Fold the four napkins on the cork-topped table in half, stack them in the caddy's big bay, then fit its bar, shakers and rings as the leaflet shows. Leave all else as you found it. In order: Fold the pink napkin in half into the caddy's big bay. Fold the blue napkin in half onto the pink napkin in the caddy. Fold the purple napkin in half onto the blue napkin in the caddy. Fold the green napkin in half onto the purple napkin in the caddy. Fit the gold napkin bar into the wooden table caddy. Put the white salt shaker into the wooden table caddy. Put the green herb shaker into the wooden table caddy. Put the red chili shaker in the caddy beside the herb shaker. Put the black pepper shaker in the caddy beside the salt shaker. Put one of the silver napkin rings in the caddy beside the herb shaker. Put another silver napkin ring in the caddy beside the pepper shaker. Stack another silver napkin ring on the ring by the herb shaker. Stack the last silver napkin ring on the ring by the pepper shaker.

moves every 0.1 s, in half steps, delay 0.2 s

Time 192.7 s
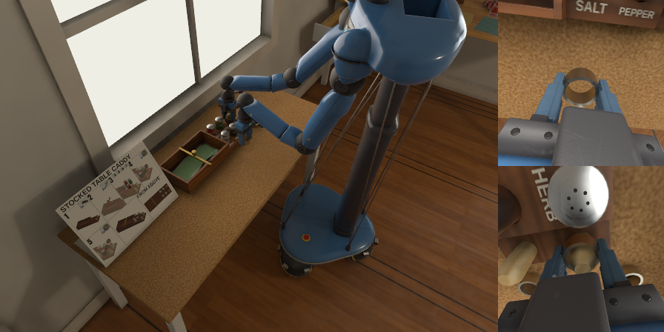C547 R472814622500600500416500555045e551742614 L495796562501600500562500579045e559756518

R500510500
R502510501
R500508500
R500508500
R500510500
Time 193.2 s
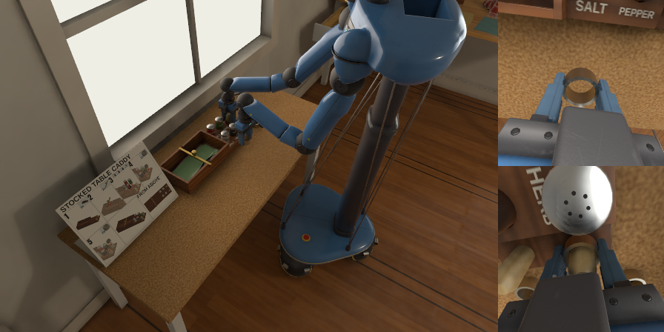C547 R472817622500600500416500555045e550741614 L495796562501600500562500579045e559756518

R500510500
R500506500
hold
hold
R500500500
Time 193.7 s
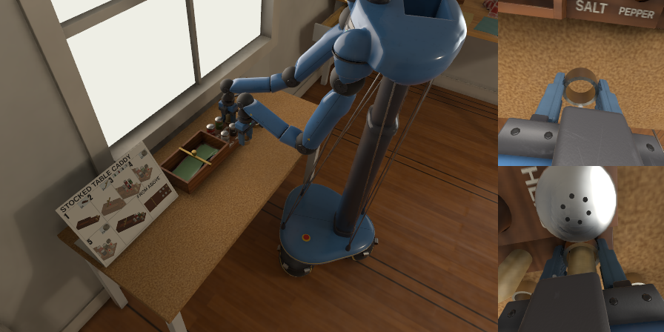C547 R472819622500600500416500555045e549741614 L495796562500600500562500579045e559756518

hold
hold
R500500500
R500500500500500500517
hold
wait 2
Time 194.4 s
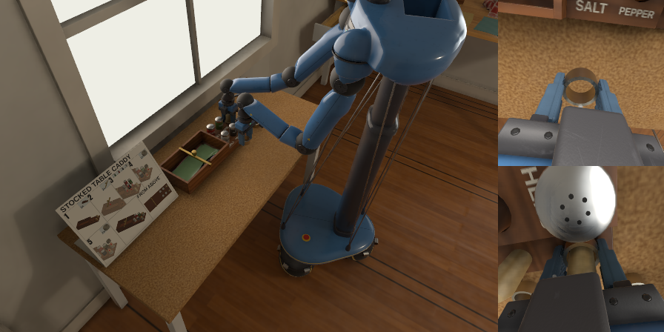C547 R472819622500600500416500555045e549741614 L495796562500600500562500579045e559756518

hold
hold
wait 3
R502494501
R504486501
R505474504
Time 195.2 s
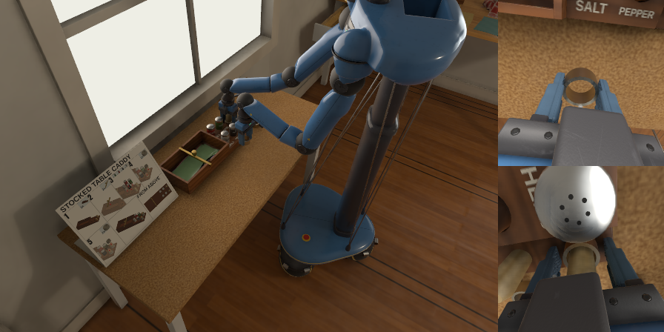C547 R472819622500600500416500555062e549741614 L495796562501600500562500579045e559756518

R506464507
R505474504
hold
hold
hold
